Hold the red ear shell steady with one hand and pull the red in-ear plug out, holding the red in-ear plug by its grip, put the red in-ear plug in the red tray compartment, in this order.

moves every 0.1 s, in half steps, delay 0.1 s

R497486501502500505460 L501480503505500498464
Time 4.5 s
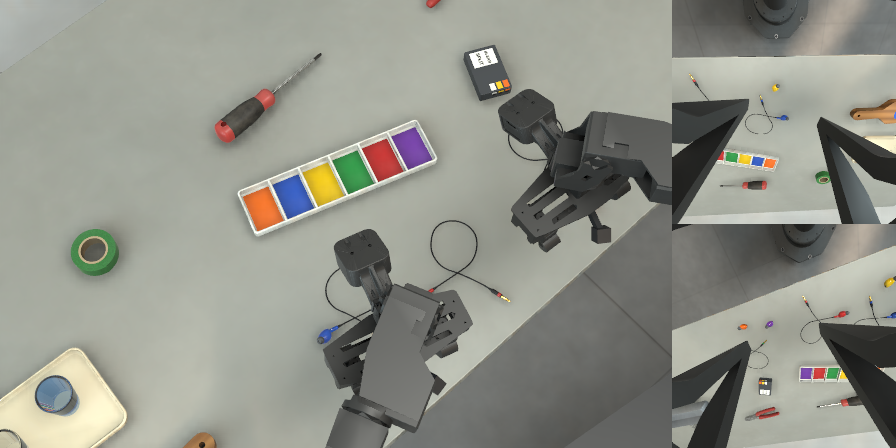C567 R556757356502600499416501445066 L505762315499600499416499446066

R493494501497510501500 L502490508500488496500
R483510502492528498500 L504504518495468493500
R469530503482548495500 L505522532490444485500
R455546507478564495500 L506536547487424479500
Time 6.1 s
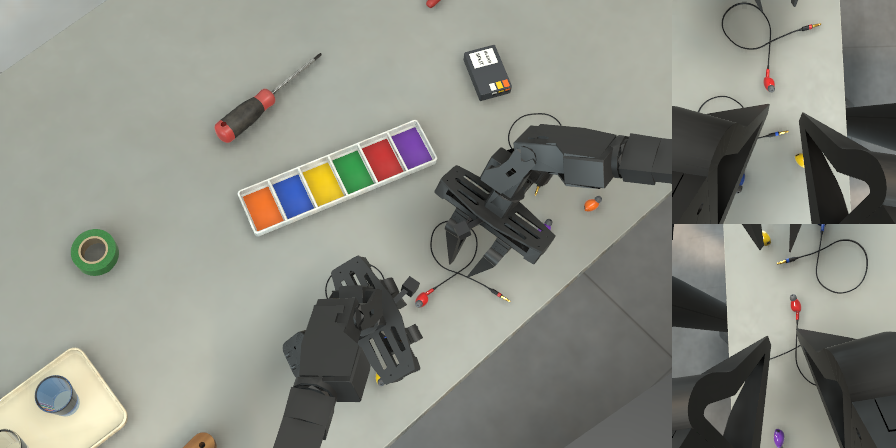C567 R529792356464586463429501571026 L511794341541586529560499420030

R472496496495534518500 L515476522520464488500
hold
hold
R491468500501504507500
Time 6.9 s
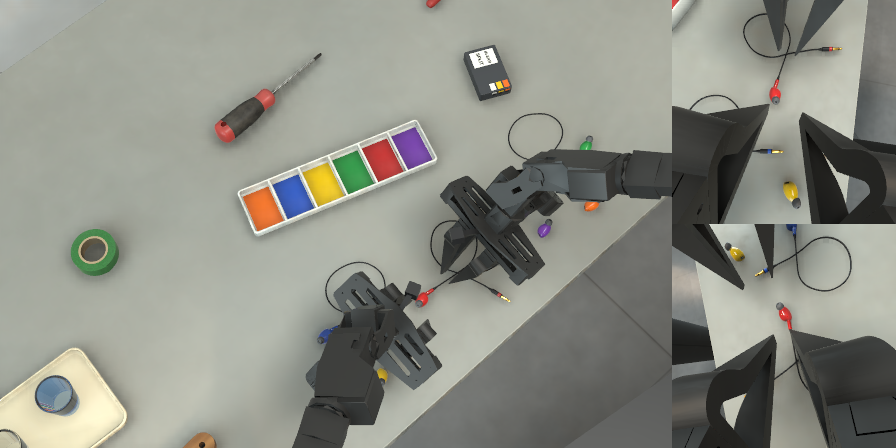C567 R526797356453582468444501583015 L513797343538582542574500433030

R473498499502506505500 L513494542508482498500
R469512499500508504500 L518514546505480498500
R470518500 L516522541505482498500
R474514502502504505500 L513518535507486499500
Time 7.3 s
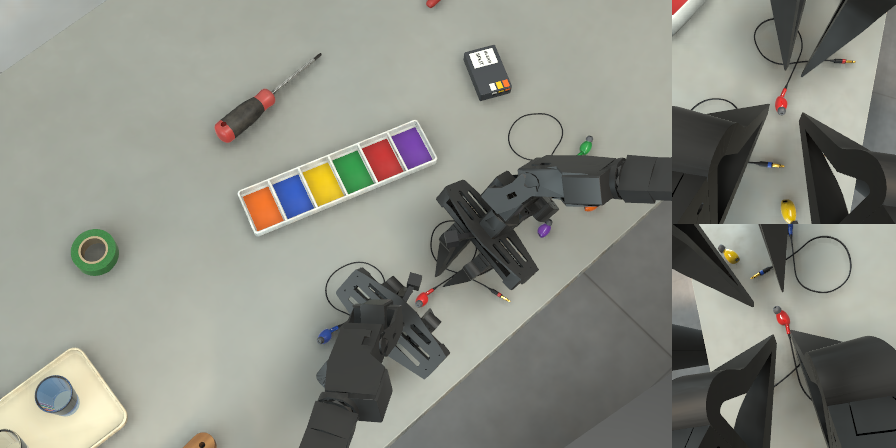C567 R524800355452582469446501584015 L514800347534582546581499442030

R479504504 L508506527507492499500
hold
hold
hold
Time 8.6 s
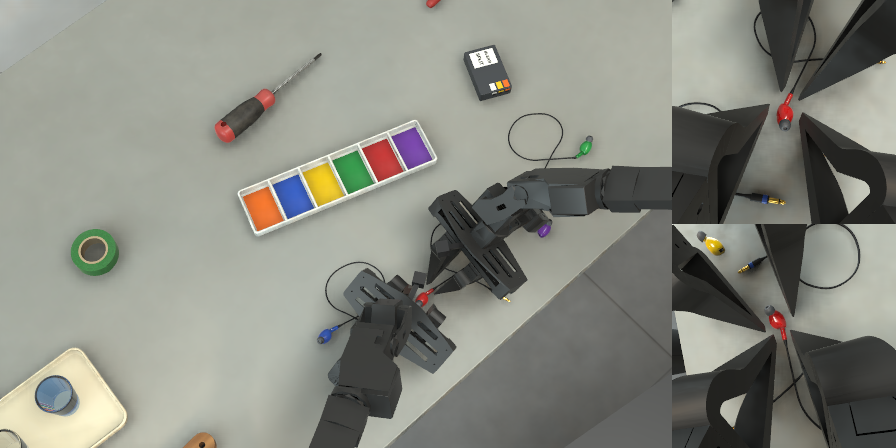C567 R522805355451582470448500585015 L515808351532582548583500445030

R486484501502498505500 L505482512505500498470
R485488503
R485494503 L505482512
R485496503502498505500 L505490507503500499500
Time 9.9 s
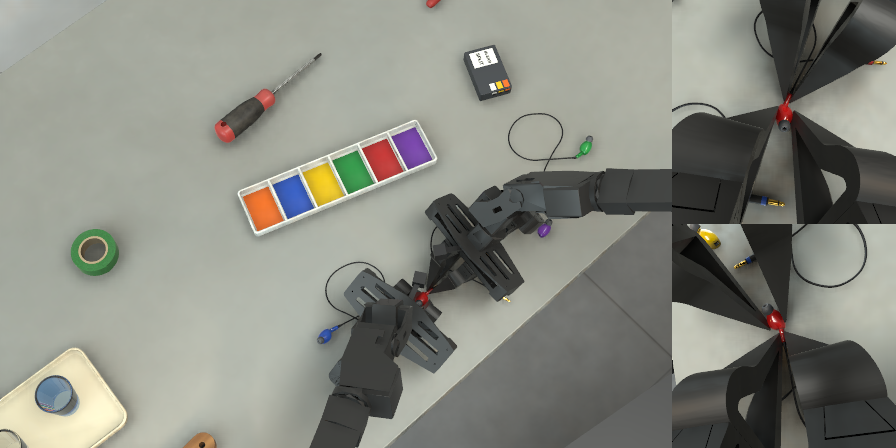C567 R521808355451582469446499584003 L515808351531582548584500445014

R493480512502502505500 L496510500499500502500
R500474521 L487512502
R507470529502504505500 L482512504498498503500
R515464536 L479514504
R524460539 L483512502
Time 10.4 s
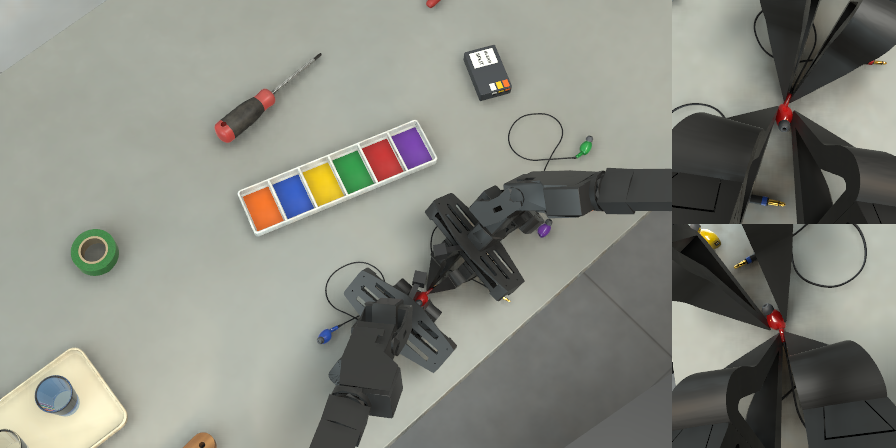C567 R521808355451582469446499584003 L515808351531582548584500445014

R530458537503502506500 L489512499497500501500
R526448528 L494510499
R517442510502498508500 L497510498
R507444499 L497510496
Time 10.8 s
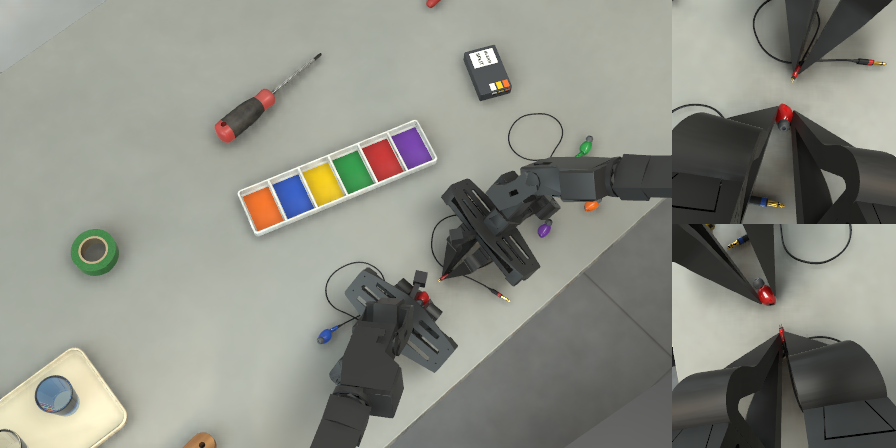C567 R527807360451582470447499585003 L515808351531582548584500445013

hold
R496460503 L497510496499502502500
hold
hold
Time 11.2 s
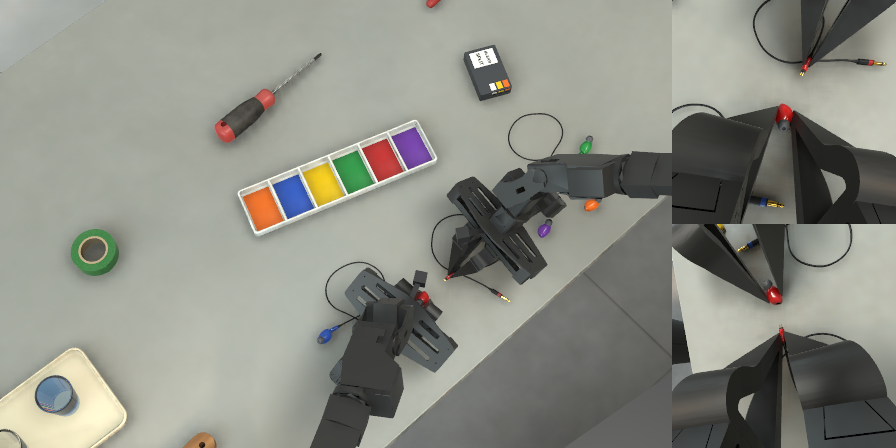C567 R528805359451582469446499584003 L515808351531582548584500445013

R486444522502504508500 L501490507503500499516
R476426544502512508500 L502472517506498497500
R456418579502532508500 L510468515
R443418608504554509500 L511464513
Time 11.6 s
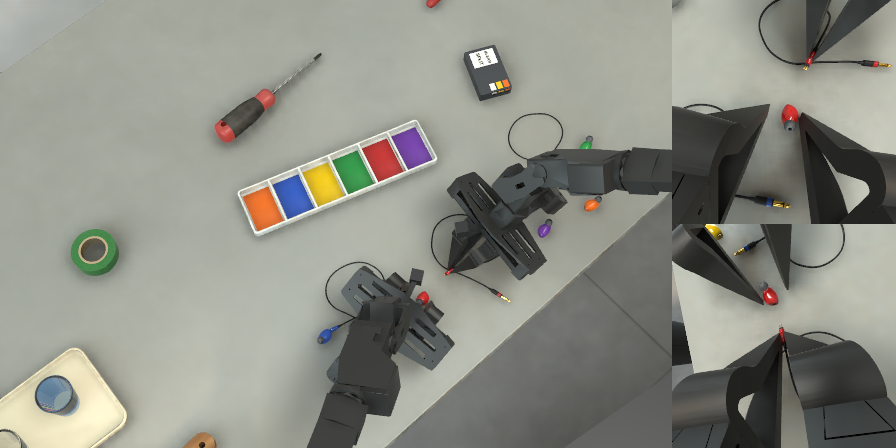C567 R527802361451582470449501586003 L514808352531581549584500446029

R439436622502568508500 L504450505
R441456627503574506500 L494432494
R439474626504574505500 L486408483
R435480626505574503500 L480384475510500499500
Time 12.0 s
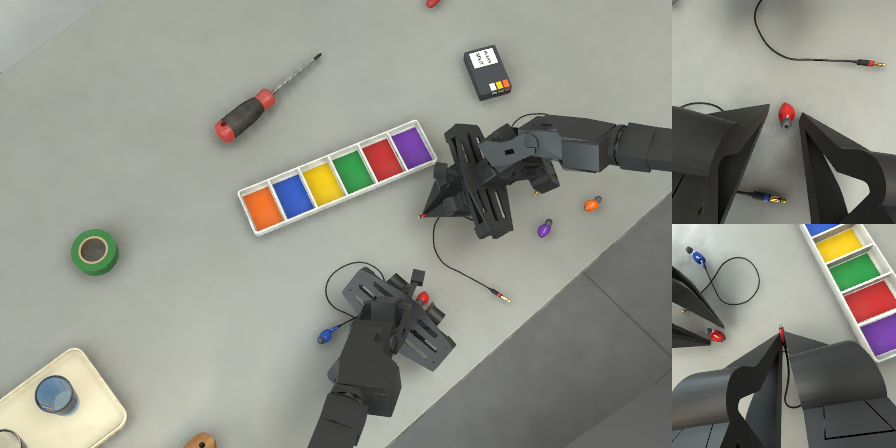C567 R519796379443582490486502599003 L514807350531582548584500446029

R432482622507568504500 L475380470
R436484615507560504500 L473386462
R447488596507538504500 L471396457
R462490573 L471402454
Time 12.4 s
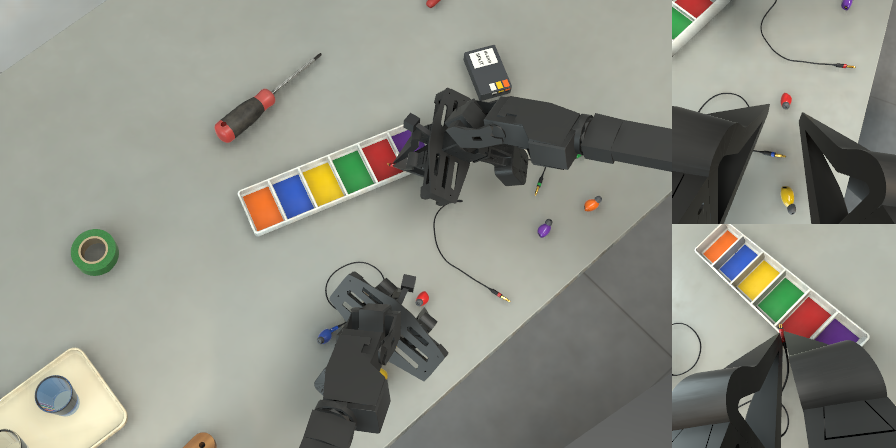C567 R510797397444582513526503597003 L511795344531581549584500446029

R476486548 L474412460
L480424471
L486440483
R490476506
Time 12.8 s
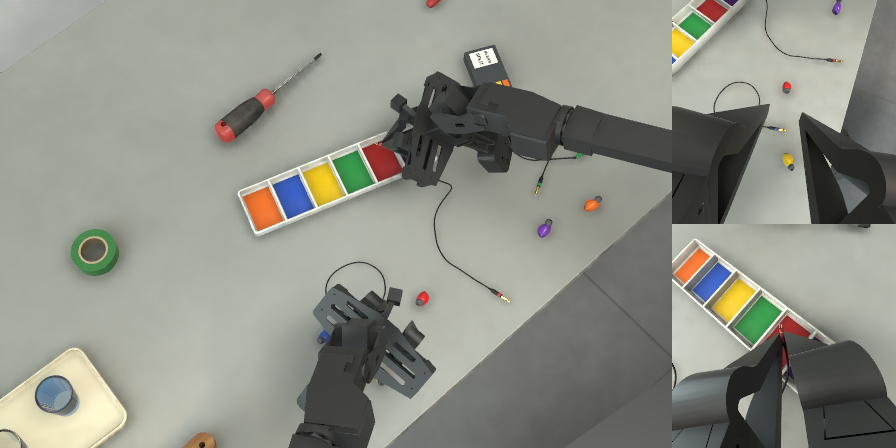C567 R507798404445582516530501595003 L507786338531581549584501446029

hold
hold
R485488506504500505500
R480500507
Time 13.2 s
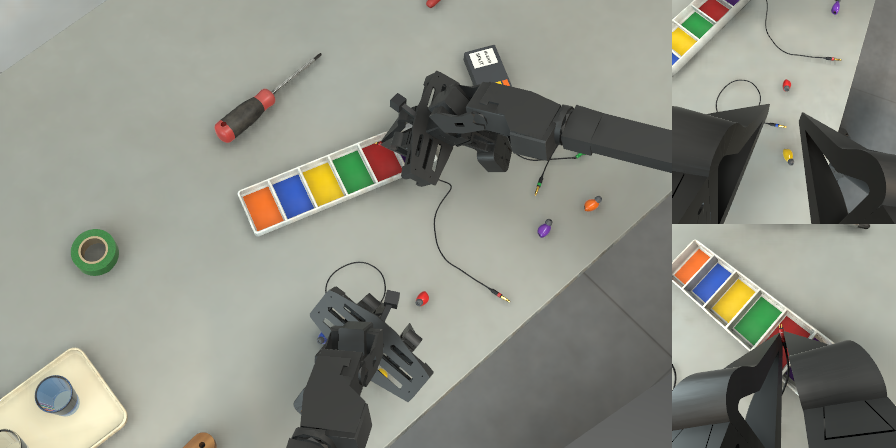C567 R507798404445582516530501595003 L506786337531581549584501446029

R478514506506500506500
R480520503
R486520501504500505500
R494518499
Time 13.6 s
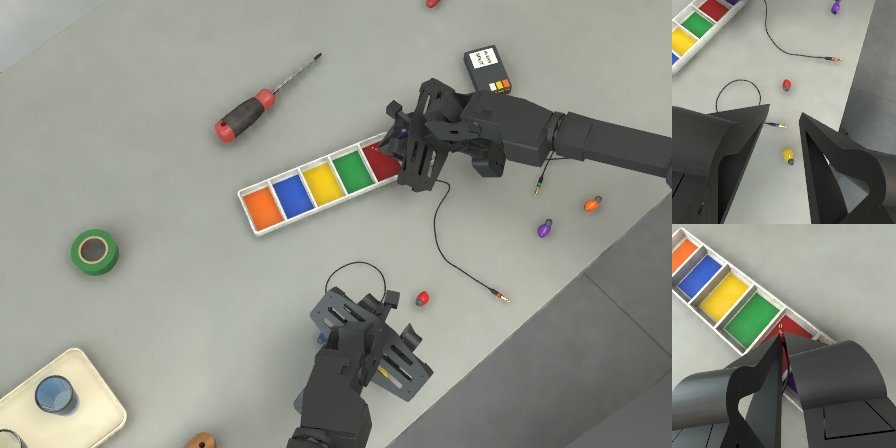C567 R505804405445582517530500595003 L506786337531581549584501446029

R497508498503498502500
hold
hold
R496490500
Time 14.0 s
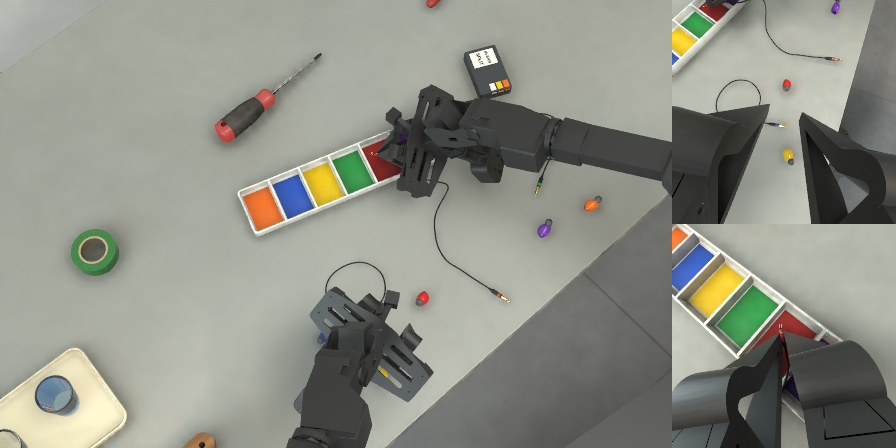C567 R505807405445582518530499595003 L506786337531581549584501446029

R496490500501500503510
hold
hold
hold
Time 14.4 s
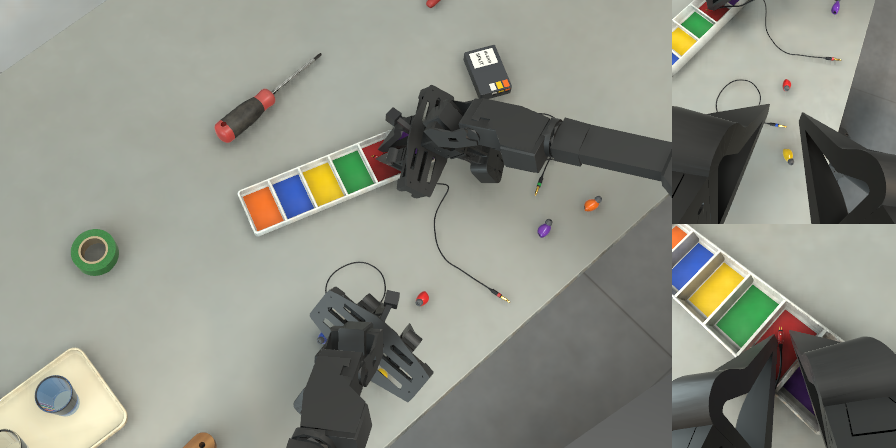C567 R505807405445582518530499595013 L506786337531582549584501446029

R494486499
R490468501503500504500
R489446503503500506500
R490418501505500507500
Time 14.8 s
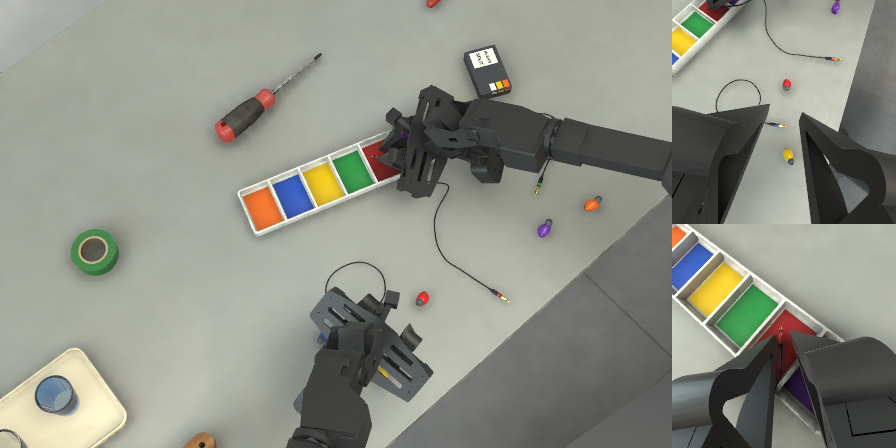C567 R506807405446582518530499595013 L506786337531582549584501446029

R495386502
R507352499
R524338493
R538352489
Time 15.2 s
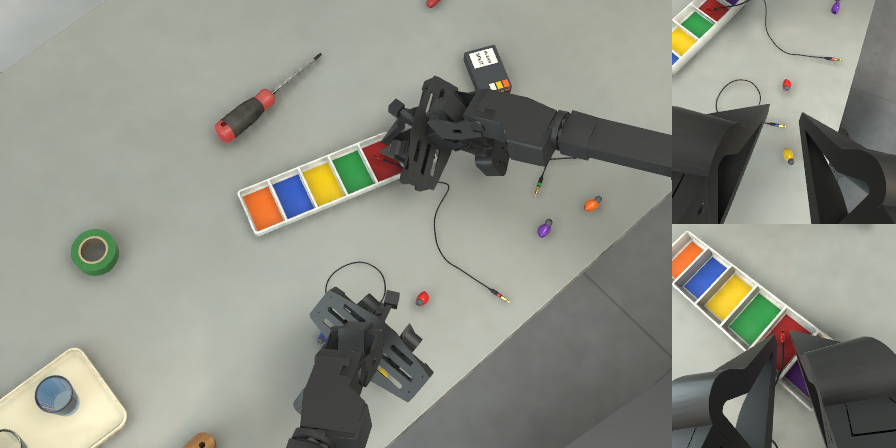C567 R507798404446582518530499595013 L506786337531582549584501446029

R542372491
R531402497
R518428501
hold
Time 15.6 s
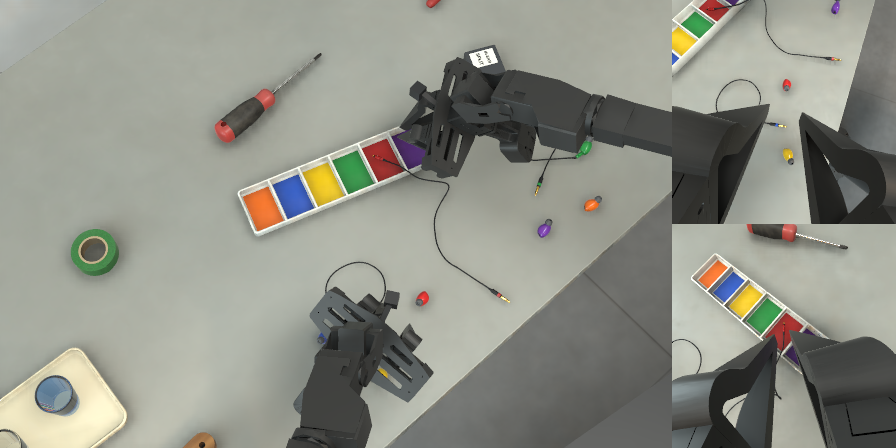C567 R513786402445582518530499595013 L506786337531582549584501446029

hold
hold
hold
hold
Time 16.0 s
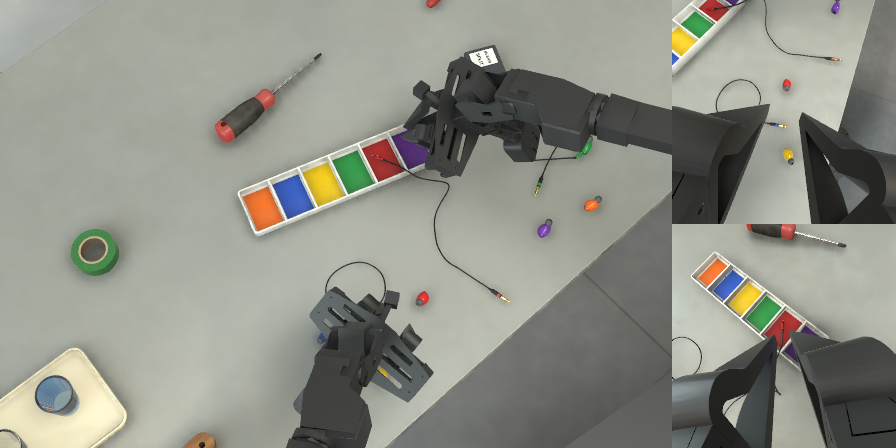C567 R514786402446582518530499595013 L506786337531582549584501446029

hold
hold
hold
hold
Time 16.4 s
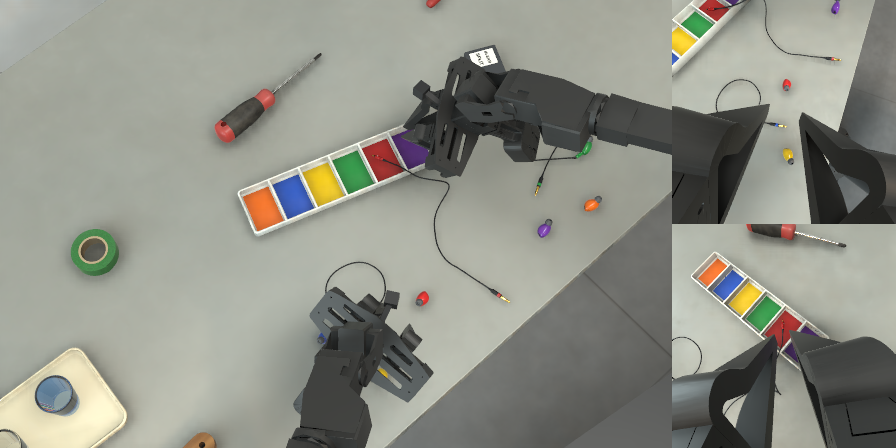C567 R514786402446582518530499595013 L506786337531582549584501446029

hold
hold
hold
hold
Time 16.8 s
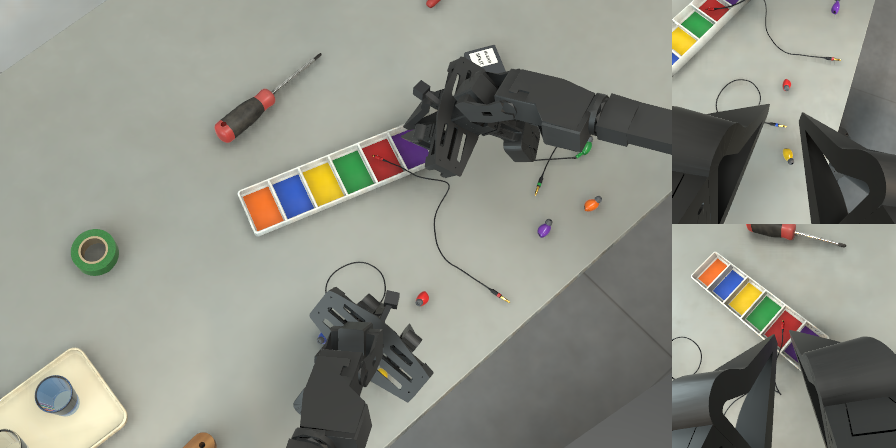C567 R514786402446582518530499595013 L506786337531582549584501446029

hold
hold
hold
hold
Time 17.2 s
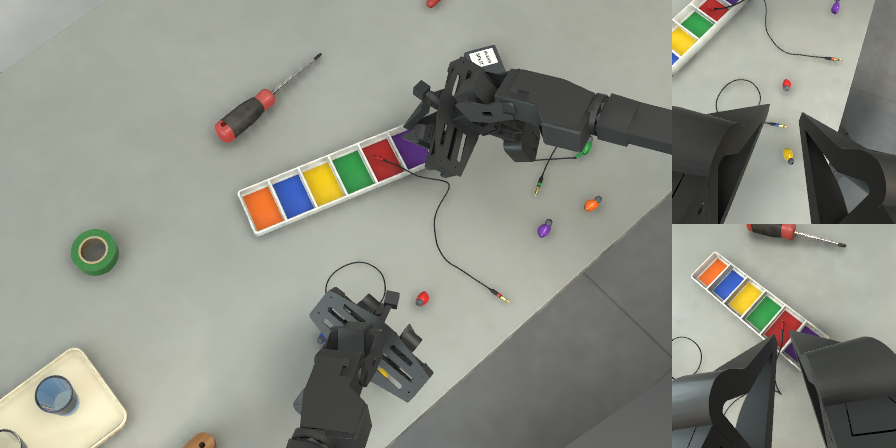C567 R514786402446582518530499595013 L506786337531582549584501446029

hold
hold
hold
hold
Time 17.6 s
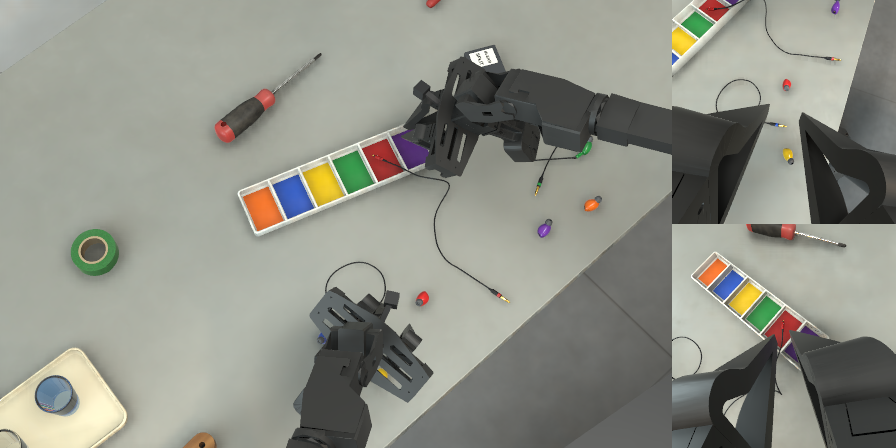C567 R514786402446582518530499595013 L506786337531582549584501446029

hold
hold
hold
hold
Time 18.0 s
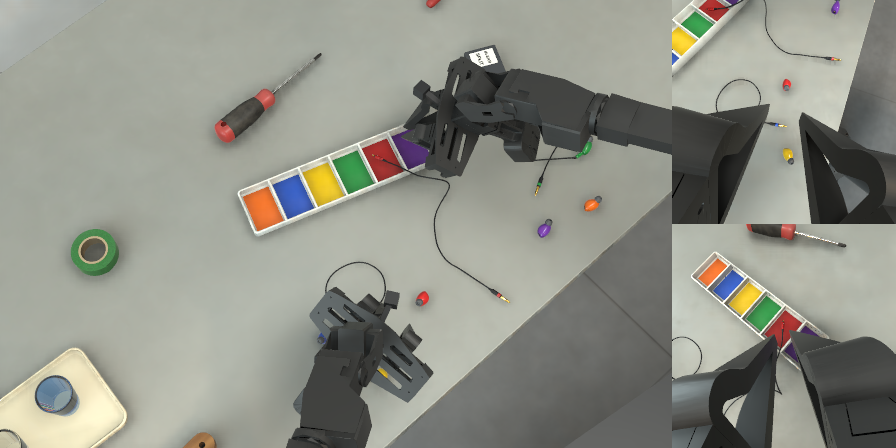C567 R514786402446582518530499595013 L506786337531582549584501446029

hold
hold
hold
hold
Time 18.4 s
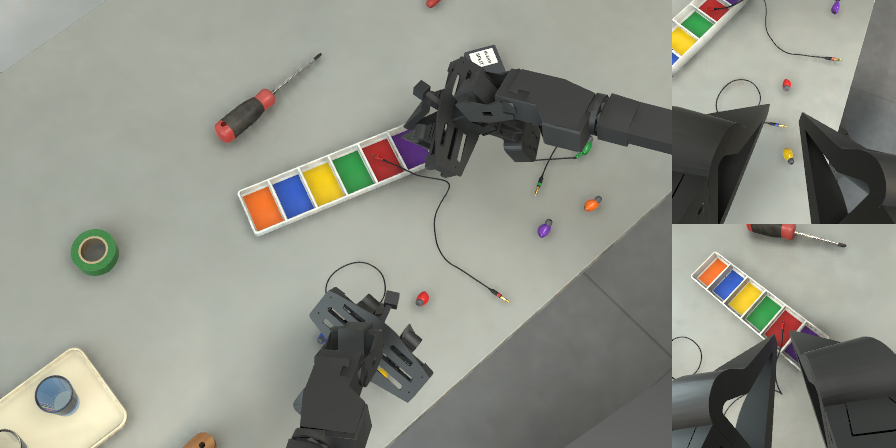C567 R514786402446582518530499595013 L506786337531582549584501446029

hold
hold
hold
hold
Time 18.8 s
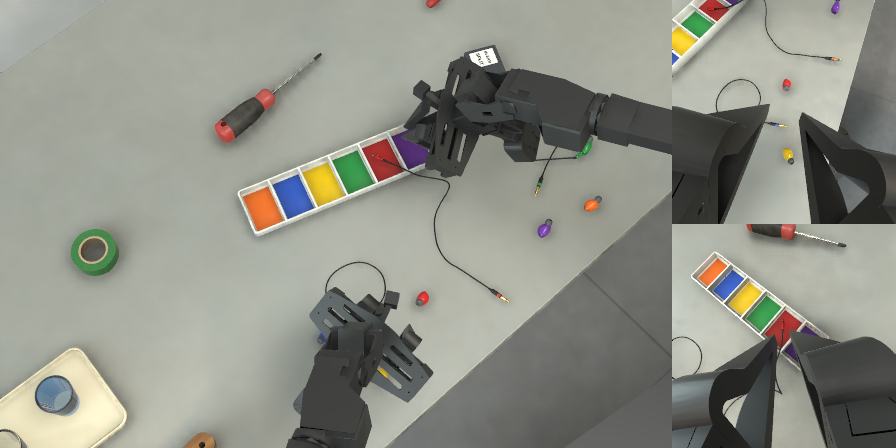C567 R514786402446582518530499595013 L506786337531582549584501446029

hold
hold
hold
hold
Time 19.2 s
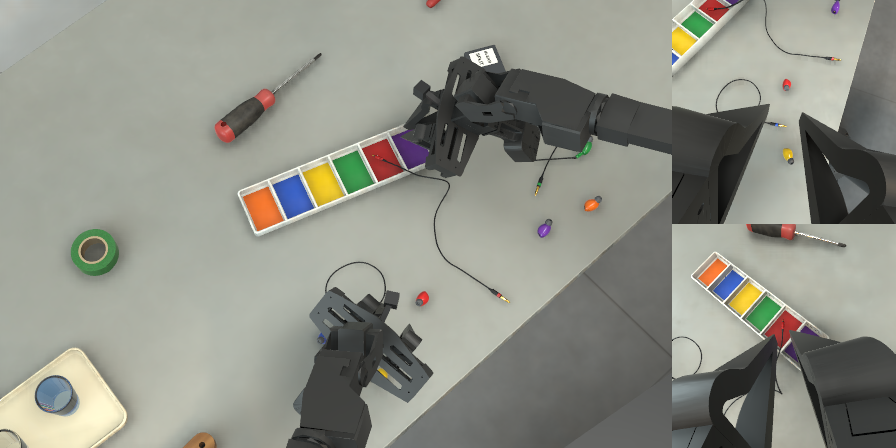C567 R514786402446582518530499595013 L506786337531582549584501446029

done
